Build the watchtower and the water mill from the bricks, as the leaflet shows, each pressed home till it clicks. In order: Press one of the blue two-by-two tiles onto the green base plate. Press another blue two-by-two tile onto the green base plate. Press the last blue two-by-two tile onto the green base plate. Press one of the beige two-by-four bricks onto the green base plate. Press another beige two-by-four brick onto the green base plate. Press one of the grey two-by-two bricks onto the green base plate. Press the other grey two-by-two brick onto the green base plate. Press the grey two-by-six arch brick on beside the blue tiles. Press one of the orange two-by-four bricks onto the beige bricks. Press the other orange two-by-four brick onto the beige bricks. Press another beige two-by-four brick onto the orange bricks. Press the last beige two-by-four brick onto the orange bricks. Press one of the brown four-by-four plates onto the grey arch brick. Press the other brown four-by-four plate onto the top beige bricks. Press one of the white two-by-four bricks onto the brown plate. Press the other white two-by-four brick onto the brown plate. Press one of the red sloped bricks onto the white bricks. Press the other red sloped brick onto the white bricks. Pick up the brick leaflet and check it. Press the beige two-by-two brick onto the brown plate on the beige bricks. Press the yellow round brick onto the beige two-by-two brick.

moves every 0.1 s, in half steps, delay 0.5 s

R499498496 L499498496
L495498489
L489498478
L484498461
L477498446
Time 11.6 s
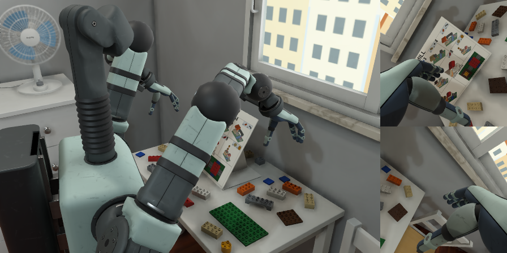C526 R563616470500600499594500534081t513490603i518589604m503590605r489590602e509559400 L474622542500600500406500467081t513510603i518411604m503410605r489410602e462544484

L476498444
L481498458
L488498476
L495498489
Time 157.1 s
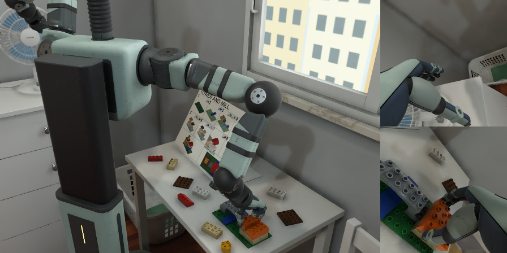C526 R544683464499600501585501553058t513504605i520575605m505575605r492536547e543577454 L359581610500600499458499409081t513510603i518411604m503410605r489410602e394501568

R502508499
R499508498
R497504499
hold
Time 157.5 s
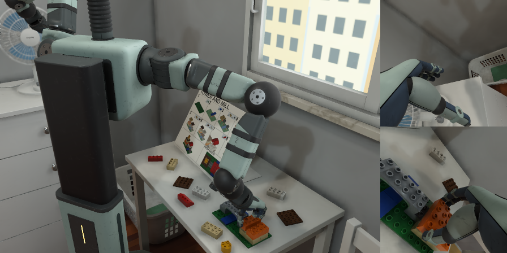C526 R544684463499600501584500554058t513504605i520575605m505575605r492536547e543578453 L359581609500600499458499409081t513510603i518411604m503410605r489410602e394501568

hold
R497500499498498501500
R497500497
hold
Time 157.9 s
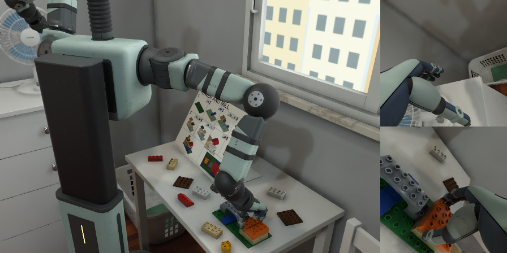C526 R545685463500600501584500554058t513504604i520575605m506575605r492536547e542578452 L359581610500600499458499409081t513510603i518411604m503410605r489410602e394501568

hold
R497508499t501526497i500487500m499486498
R498516501t502539492i499480499m499479496
R497522499500500500500t503543489i499478498m499478495
R499526498t503544488i499477497m500477495
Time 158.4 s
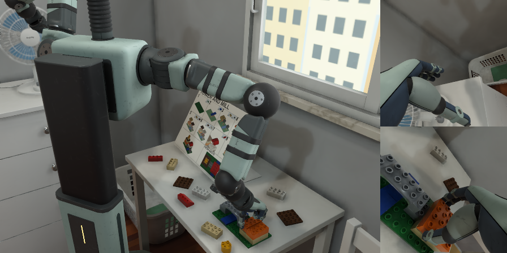C526 R544685463499600500584501554058t513504604i520575605m506575605r492536547e542578452 L359581610500600499458499409081t513510603i518411604m503410605r489410602e394501568

Rt504544488
R499518498i498479498m500478496
Rt503541490i498480498m500480496
Rt503537492i499482499m500481497
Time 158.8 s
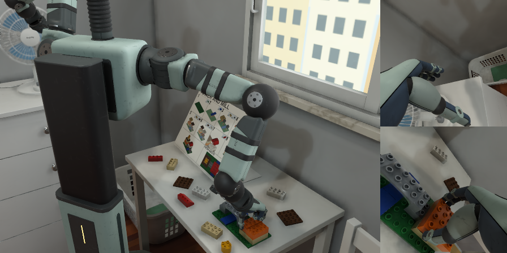C526 R544686463500600500584500554057t513504605i520574606m505574605r492536547e541579451 L359581610500600499458500409081t513510603i518411604m503410605r489410602e394500568

Rt502526497i500488500m500487499
R499508498t500509500i500496500m500495500
R497498499t500500501i499500500m500500501
R499496498t500499500i499500500m499500500
R499496498i500501500m500501500
Rt500501499
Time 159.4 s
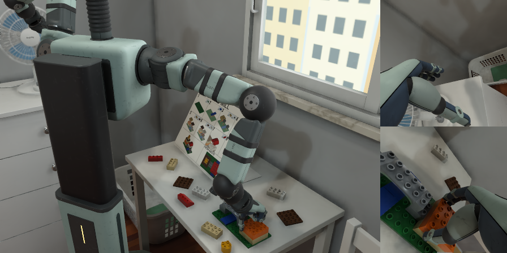C526 R544687463500600501584499554057t512504604i520574605m505574604r492536547e540580450 L358581610500600499458500409081t513510603i518411604m503410605r489410602e394501568

R498494501t500499500i500503500m500503500
R498488501t500494500i500507500m500507500r500499502
R496482499t500491500i500509500m500509500r500499504
R485476498500498500500t500495500i500505500m500506500r500498505
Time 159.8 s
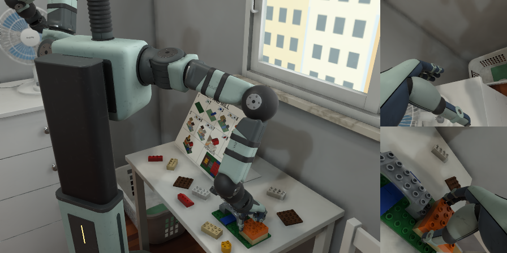C526 R544687463499600500584501554061t512501605i519575605m505575605r492536547e541579451 L359581610500600499458499409081t513510603i518411604m503410605r489410602e394501568

R468472499500496500500t500499500m500501500r500499505
R432474498499484498500t500502500i500497500m500498500r500499504
R400482495499472498500t500502500r500500503
R387494495501468497500
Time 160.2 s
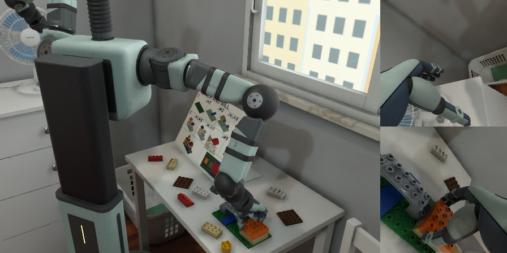C526 R544685463499600500584501554070t512498604i520581605m505580605r492535548e542578452 L359581609500600500458500409081t513510603i518411604m503410605r489410602e394501568

R393506498501468497500
R426522498499474498500
R462534499500484500500
R490526501
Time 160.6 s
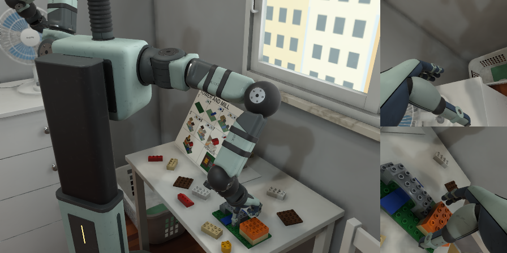C526 R534680463499600499579501561075t512496604i520583605m505583605r492534554e539578448 L359581610500600499458499409081t513510603i518411604m503410605r489410602e394501568

R498510501501498502500
hold
hold
hold
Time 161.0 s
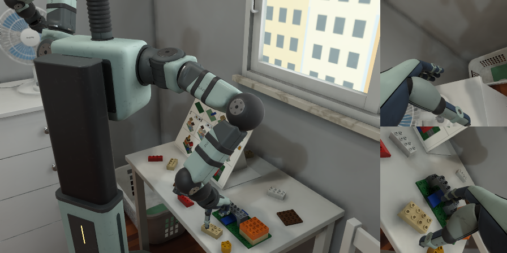C526 R515682462501600500565500576073t513496604i520582605m505582605r492534555e528582439 L359581609500600500458500409081t513510603i518411604m503410605r489410602e394501568

hold
hold
R502498499
hold
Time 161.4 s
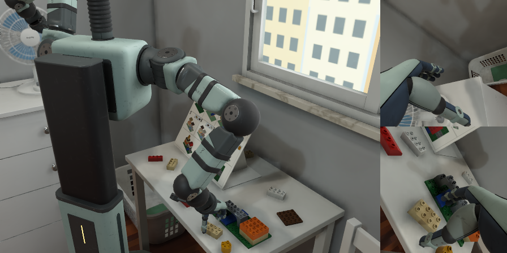C526 R514685462500600500564500577073t513497604i520582605m505582605r492534555e528583439 L359581609500600499458500409081t513510603i518411604m503410605r489410602e394501568

R501500502
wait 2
R497502503t500504500i500496500m500496500
R496504508t500508500i500493500m500493500
R494506508t500511500i500490500m500490500
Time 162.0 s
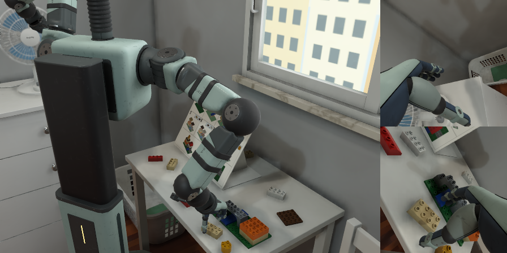C526 R514685462500600500564500577073t513497604i520582605m505582605r492534555e528583439 L359581609500600499458500409081t513510603i518411604m503410605r489410602e394501568

R496506508t500511500i500489500m500489500
R495508506t500505500i500498500m500497500
R497510505t501518499i500491500m500491499r500500499
R497512503t500501500i500498500m500498500r500500501
R499512503t500503500
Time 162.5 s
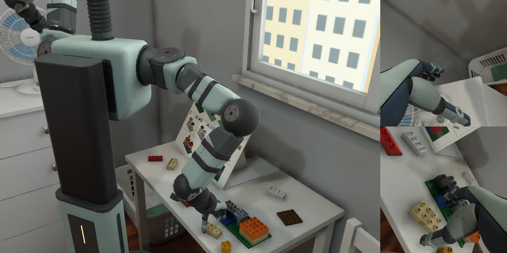C526 R514686463500600500564500577063t513502604i520577605m505578605r492534555e527583438 L359581609500600499458500409081t513510603i518411604m503410605r489410602e394501568

R500512500t500495500i500501500m500500501r500500501
R500512500
R498512501i500499500m500499500
R498512501
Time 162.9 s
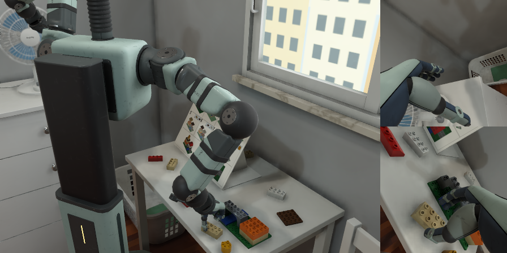C526 R513688465500600500564500577041t513515604i520568605m505569605r492534555e526585438 L359581609500600499458500409081t513510603i518411604m503410605r489410602e394501568

hold
hold
hold
R500500500t500504500i500497500m500497500
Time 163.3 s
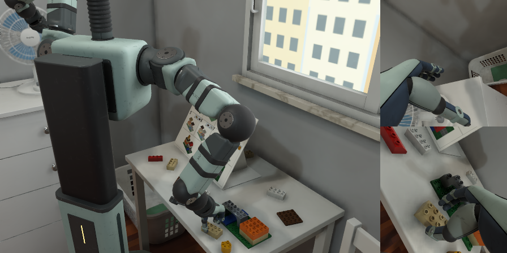C526 R513690465500600500564500577043t513512604i520568605m505568606r492534556e524587437 L359581609500600499458500409081t513510603i518411604m503410605r489410602e394501568

R500502500t500505500i500495500m500495500
hold
R500502500t500504500i500495500m500495500
Rt500504500i500495500m500495500
Ri500495500m500495500
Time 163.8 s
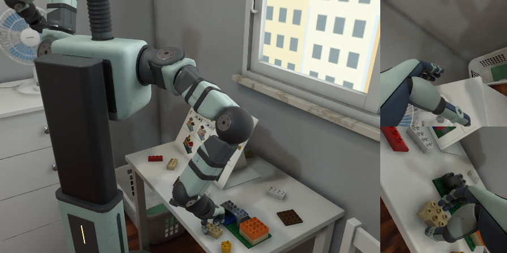C526 R513692465500600500564500577042t513512604i520566605m505567605r492534556e524587437 L359581609500600499458500409081t513510603i518411604m503410605r489410602e394501568

Rt500504500i500495500m500495500
Rt500503499i500498499m500499499
R498496501t500511498i500495499m500496499r500500498
R498480501t501519495i499492498m500493497
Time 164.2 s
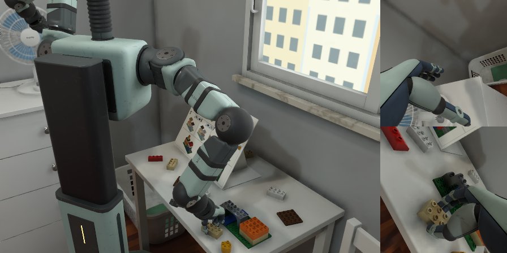C526 R513692465500600500564500577031t513517604i520560605m505561605r492534556e524588437 L359581609500600499458500409081t513510603i518411604m503410605r489410602e394501568

R504458499500502500500t502520495i499491498m500491497r500500497
R526436496500512500500t502520494i499489497m500490496
R553424496500520500500t502520495r500500498e549442529
R587444496500526500500r500500498e554442540
R609474493500530500500m499490497r500500498e555458550
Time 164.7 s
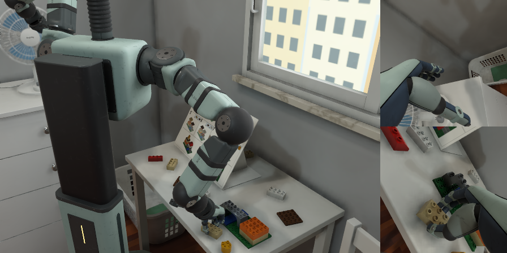C526 R513692465500600500564500577028t513518604i520558605m505559605r492534555e525587437 L359581609500600499458500409081t513510603i518411604m503410605r489410602e394501568

R615492493500528500500e558480566
R607500494500524500500r500500498e558500580
R583506497499516498500e543510564
R552510499499508498500
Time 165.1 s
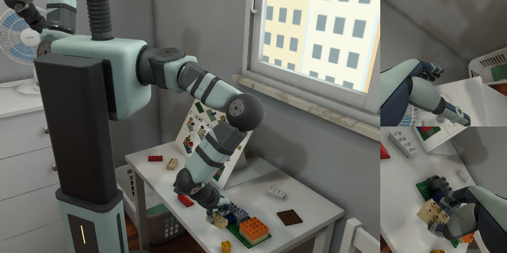C526 R521678464500600500571500570026t513519604i520558605m506558605r492534552e535575444 L359581609500600500458500409081t513510603i518411604m503410605r489410602e394500568

R524508497t503520494r500501498
hold
hold
hold
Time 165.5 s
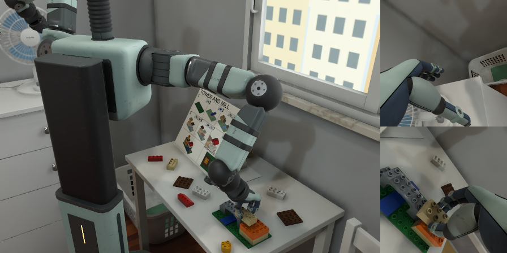C526 R545677463500600500583500555026t513519604i520558605m505558605r492534550e547574459 L359581609500600500458500409081t513510603i518411604m503410605r489410602e394501568

Rr500501499
hold
hold
R496498499
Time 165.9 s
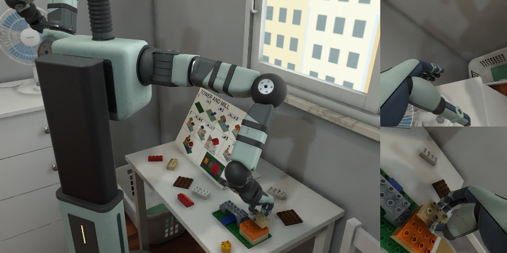C526 R550678462500600500585500553026t514519604i520558605m505558605r492535548e548574460 L359581609500600499458499409081t513510603i518411604m503410605r489410602e394501568

hold
hold
hold
R499506498
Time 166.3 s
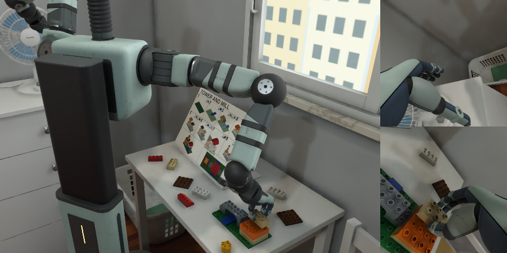C526 R550678462500600500584500554026t514519604i520558605m505558605r492536547e548574460 L359581610500600499458499409081t513510603i518411604m503410605r489410602e394501568

R499512498499500498500
R497510499
R497508499
hold
